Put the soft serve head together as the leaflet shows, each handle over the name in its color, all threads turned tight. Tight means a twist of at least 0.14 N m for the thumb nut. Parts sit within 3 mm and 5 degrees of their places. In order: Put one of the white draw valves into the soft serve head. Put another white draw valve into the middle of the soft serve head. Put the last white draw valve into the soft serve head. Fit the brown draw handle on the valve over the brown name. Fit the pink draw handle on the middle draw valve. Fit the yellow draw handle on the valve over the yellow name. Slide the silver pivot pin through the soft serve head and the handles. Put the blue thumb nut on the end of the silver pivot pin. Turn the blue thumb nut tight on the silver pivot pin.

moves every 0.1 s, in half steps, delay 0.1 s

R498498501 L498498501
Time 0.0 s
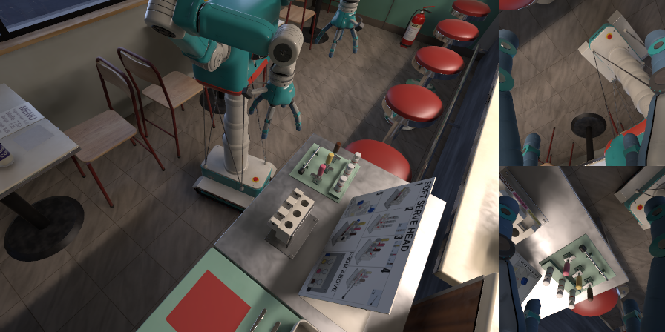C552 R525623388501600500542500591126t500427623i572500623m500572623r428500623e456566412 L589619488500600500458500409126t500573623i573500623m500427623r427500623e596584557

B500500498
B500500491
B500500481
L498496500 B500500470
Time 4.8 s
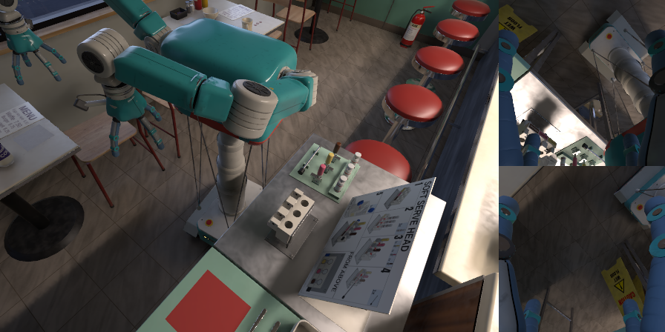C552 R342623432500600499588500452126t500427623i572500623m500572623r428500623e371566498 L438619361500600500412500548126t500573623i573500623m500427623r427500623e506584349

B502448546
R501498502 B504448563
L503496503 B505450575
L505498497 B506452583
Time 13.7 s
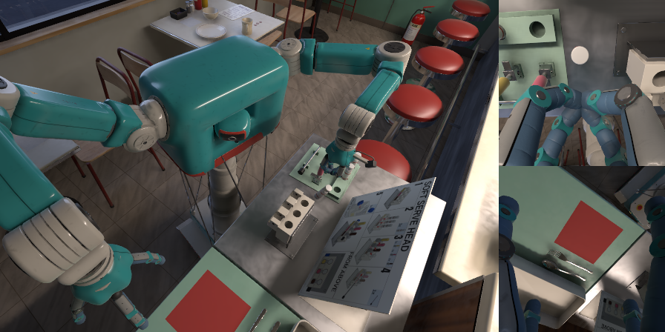C552 R452623275500600500575500566126t500427623i572500623m500572623r428500623e399566325 L570659368500600500511500401000t500506618i506500617m500493617r494500617e609599424

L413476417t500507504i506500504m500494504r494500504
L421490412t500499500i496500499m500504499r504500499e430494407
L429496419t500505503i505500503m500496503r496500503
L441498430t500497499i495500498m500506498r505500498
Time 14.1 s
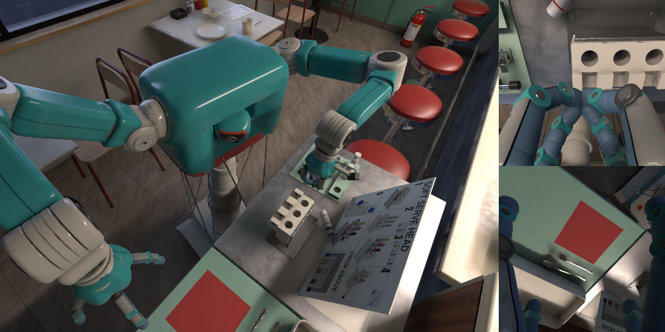C552 R452623275500600500575500566126t500427623i572500623m500572623r428500623e399566325 L552655350500600500511500401003t500508620i507500619m500492620r492500619e595598404

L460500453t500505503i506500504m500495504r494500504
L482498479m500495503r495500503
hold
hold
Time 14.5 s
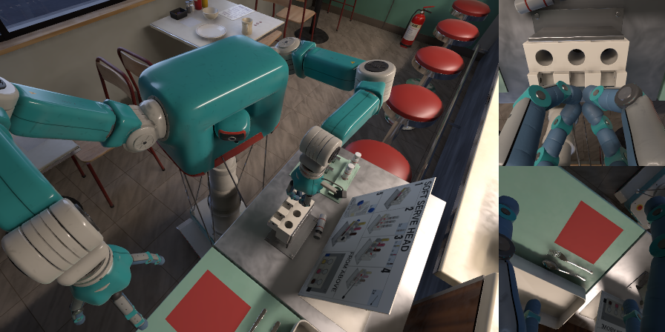C552 R452623275500600500575500566126t500427623i572500623m500572623r428500623e399566325 L545655342500600500511500401011t500512623i512500623m500488623r488500623e589598399

hold
L522506493t500502500i503500500m500498500r497500500
L547518483t500511500i511500500m500490500r489500500
L565528477t500519500i519500500m500481500r481500500
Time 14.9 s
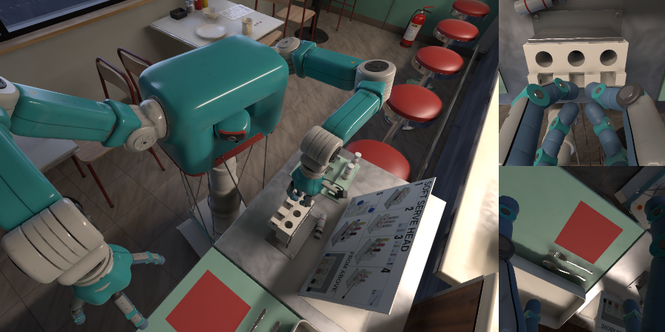C552 R452623275500600500575500566126t500427623i572500623m500572623r428500623e399566325 L548656341500600500511500401015t500514623i514500623m500486623r486500623e590600399

L572534477t500519500i519500500m500481500r481500500
L569542480r486500500
L559548486
L546546491
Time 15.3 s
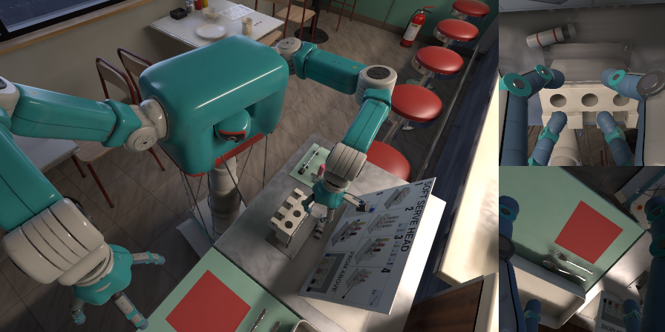C552 R452623275500600500575500566126t500427623i572500623m500572623r428500623e399566325 L563665336500600500511500401052t500534623i532500623m500468623r468500623e593606401

L532540496
L519528498m500499500
L510516500
L504506501
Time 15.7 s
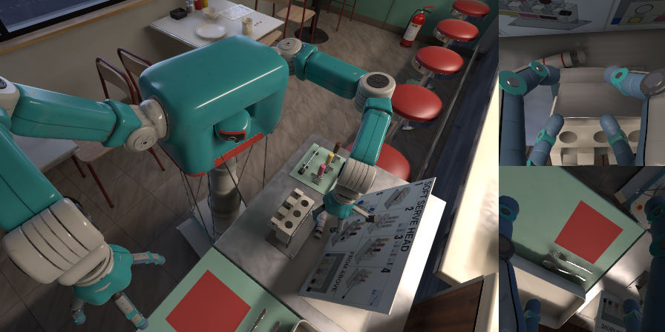C552 R452623275500600500575500566126t500427623i572500623m500572623r428500623e399566325 L569673335500600500511500401055t500535623i534500623m500466623r466500623e595610402

hold
hold
Lt500492500i510500500m500508500r508500500
Li517500501
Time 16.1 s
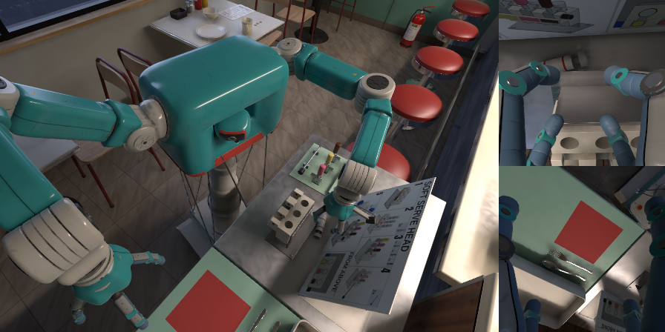C552 R452623275500600500575500566126t500427623i572500623m500572623r428500623e399566325 L570674335500600500511500401055t500535623i534500623m500466623r466500623e595611402

Li517500501
Li517500499
Li518500498
Li518500497
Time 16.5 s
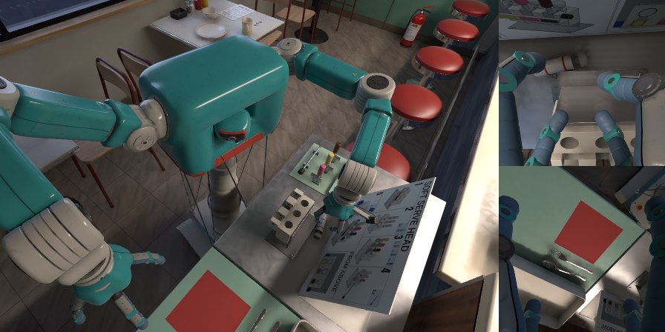C552 R452623275500600500575500566126t500427623i572500623m500572623r428500623e399566325 L570674335500600500511500401040t500527623i553500624m500473623r473500623e595611402

Li517500496
Li517500494
Li517500493
Li515500493
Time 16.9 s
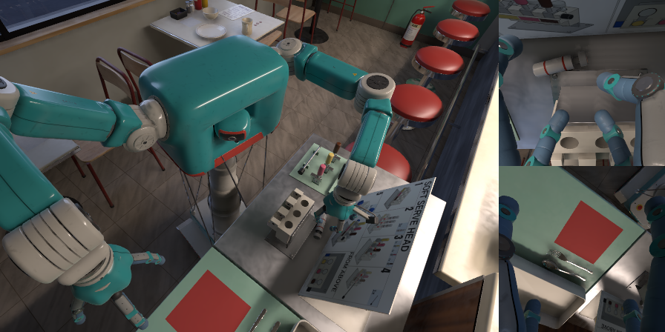C552 R452623275500600500575500566126t500427623i572500623m500572623r428500623e399566325 L570674335500600500511500401040t500527623i573500619m500473623r473500623e595611402

Li511500495
Li508500496
L500498502500498500500i507500497
L500502502500484500500i506500497
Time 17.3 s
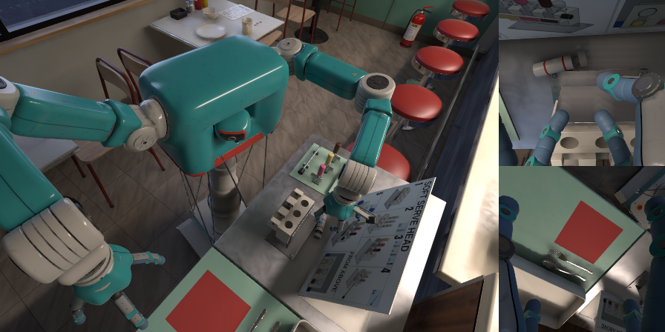C552 R452623275500600500575500566126t500427623i572500623m500572623r428500623e399566325 L570674335500600500511500401040t500527623i587500613m500473623r473500623e595611402

L498506501500466500500i506500497
L497514503500446500500i506500496
L497518503500432500500i506500496
L497520505500422500500i504500496
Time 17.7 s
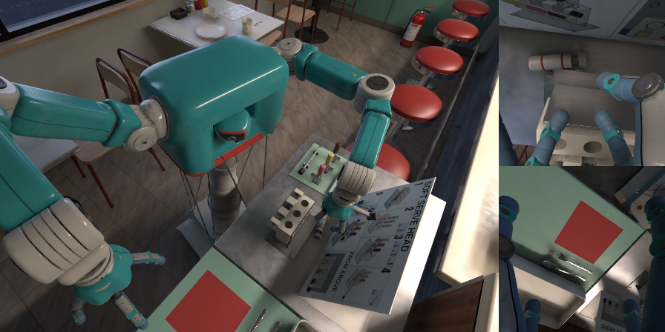C552 R452623275500600500575500566126t500427623i572500623m500572623r428500623e399566325 L569676335500600500540500408040t500527623i595500609m500473623r473500623e595612402

L495520505500420500500i503500498
L497520503500426500500
L497522503500436500500
L497536503500454500500
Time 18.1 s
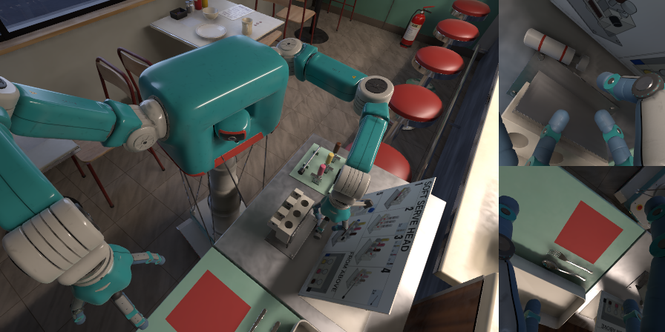C552 R452623275500600500575500566126t500427623i572500623m500572623r428500623e399566325 L569681336500600500582500443040t500527623i599500606m500473623r473500623e595614401

L498550501500472500500
L500550502500488500500i500500499
L500540500500496500500
L498528501i501500498
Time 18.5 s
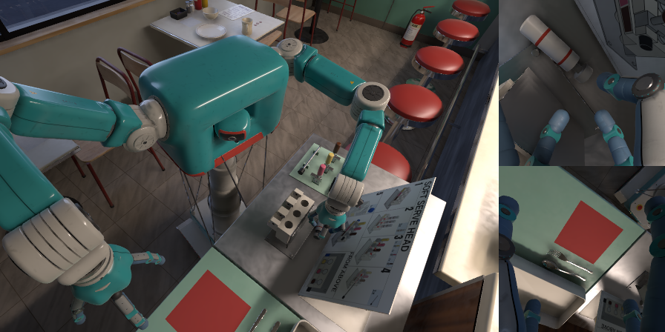C552 R452623275500600500575500566126t500427623i572500623m500572623r428500623e399566325 L569691336500600500591500459040t500527623i598500607m500473623r473500623e594619401

L498516501i504500496
hold
Li504500496
L500498502i501500499
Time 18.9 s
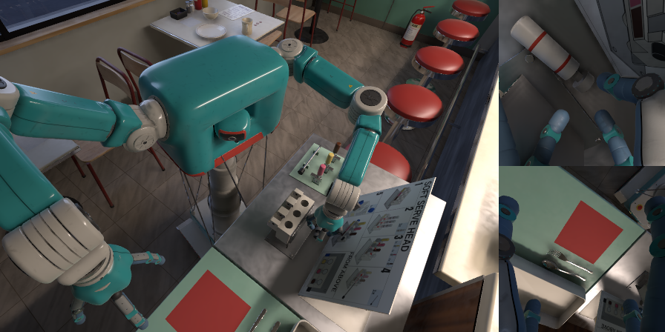C552 R452623275500600500575500566126t500427623i572500623m500572623r428500623e399566325 L569695336500600500591500460040t500527623i600500605m500473623r473500623e593621400

hold
hold
hold
L496516501i502500498
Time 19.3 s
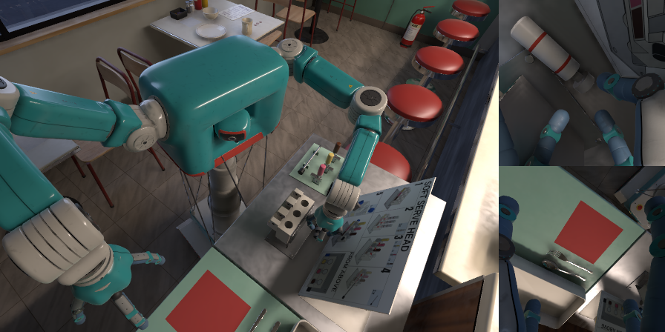C552 R452623275500600500575500566126t500427623i572500623m500572623r428500623e399566325 L569695336500600500591500460040t500527623i600500605m500473623r473500623e593621400

L494536501
L494542501
L496534501
L498524501m500499500
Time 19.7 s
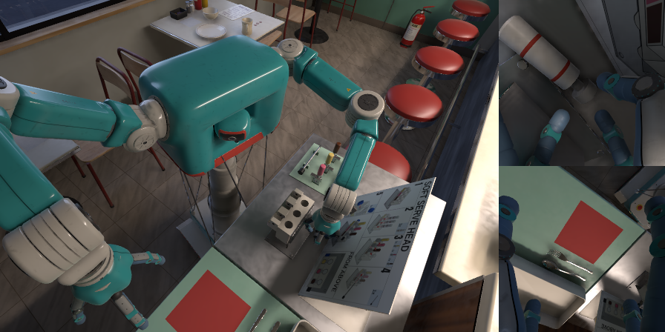C552 R452623275500600500575500566126t500427623i572500623m500572623r428500623e399566325 L568702336500600500591500460039t500527623i602500603m500474623r473500623e592626400

L500512502m500498500
L498504501m500497501
Lm500498500
Lm500498501
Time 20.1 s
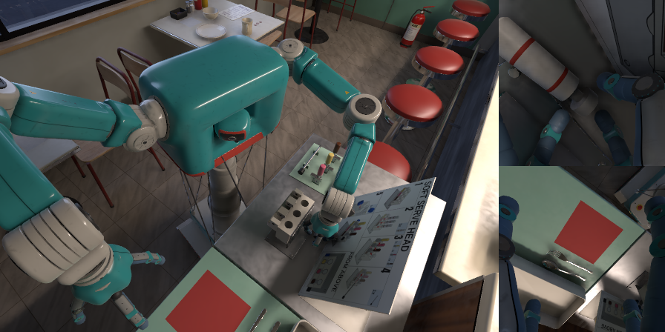C552 R452623275500600500575500566126t500427623i572500623m500572623r428500623e399566325 L568704336500600500591500460039t500527623i602500603m500474623r473500623e592627399

hold
Lt500497501
Lt500496501
Lm500497501
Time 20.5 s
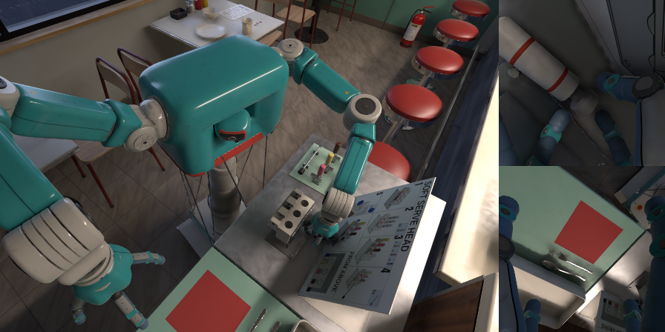C552 R452623275500600500575500566126t500427623i572500623m500572623r428500623e399566325 L568705336499600500591501460038t500526624i602500603m500474623r473500623e592627399

Lt500496500m500498500
Lt500496500
Lt500496500
Lt500496500
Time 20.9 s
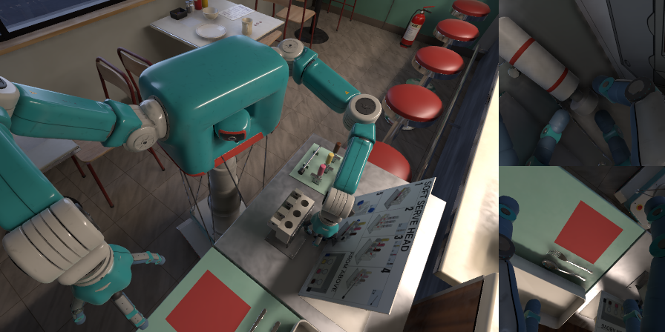C552 R452623275500600500575500566126t500427623i572500623m500572623r428500623e399566325 L568705336499600500591501460033t500521624i602500603m500474622r473500623e592627399

Lt500496500m500499501
Lt500496500
Lt500496500
Lt500496500
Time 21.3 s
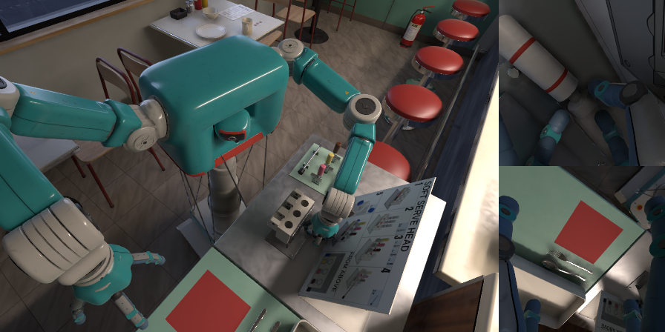C552 R452623275500600500575500566126t500427623i572500623m500572623r428500623e399566325 L568705336499600500591501460028t500516624i602500603m500475622r473500623e592627399

Lt500496500
Lt500495499
Lt500494498m500499500
Lt500494498
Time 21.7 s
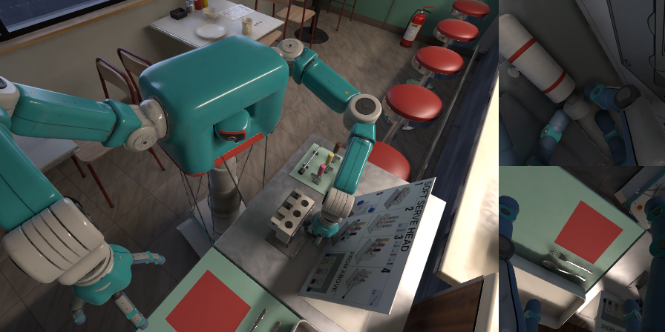C552 R452623275500600500575500566126t500427623i572500623m500572623r428500623e399566325 L568705336499600500591501460023t500511624i602500603m500475622r473500623e592627399

Lt500494498
Lt500495499
hold
Lt500495499
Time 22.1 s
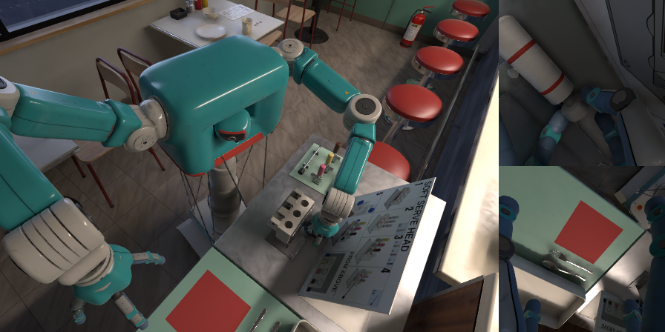C552 R452623275500600500575500566126t500427623i572500623m500572623r428500623e399566325 L568705336499600500591501460021t500508624i602500603m500474622r473500623e592627399

L499492504498498500500t500494497
L500474510498490500500t500492496
L502454517500480498500t500490494
L506444524500476498500t500490494
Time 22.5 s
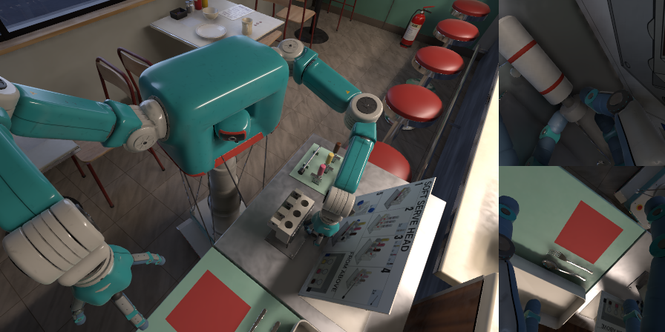C552 R452623275500600500575500566126t500427623i572500623m500572623r428500623e399566325 L569702337500600500593500464020t500506623i602500603m500472623r473500623e594624401

L509444531500474500500
L511448540500474500500t500493495m500503499
L512454544500474500500t500495496
L512460550500474500500
